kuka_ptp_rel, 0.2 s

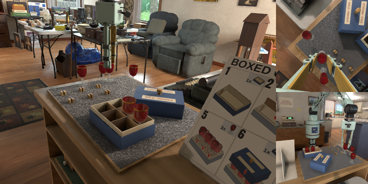R joints -1 59 72 0 49 53, 995 13 931, 0 0 -100, -79 -61 0, 42. Torso joints 219. Base. Camera 514 -716 1169, 62 68 -40, 76 -65 7

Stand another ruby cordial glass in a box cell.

PTP_REL {A1 1.52, A2 -2.83, A3 2.17, A4 0.02, A5 0.69, A6 -1.53}
GRIP(39.4)
